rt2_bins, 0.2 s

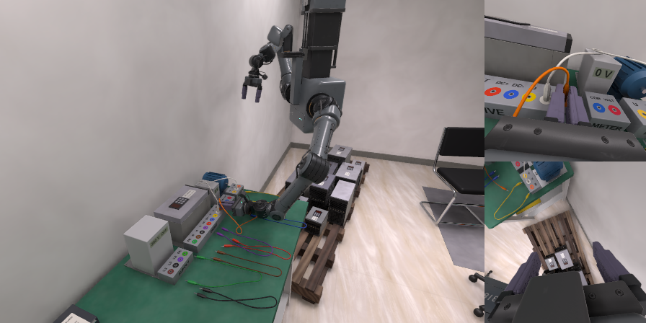R 313 -185 483, 18 5 -98, 61 -79 7, 94. L 549 266 67, 84 -53 -15, -54 -84 0, 10. Base. Camera 605 1297 817, -14 -88 -45, -99 17 -2

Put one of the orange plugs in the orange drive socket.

0 128 128 128 128 128 128 0 129 128 121 130 129 129 254 128 128 128
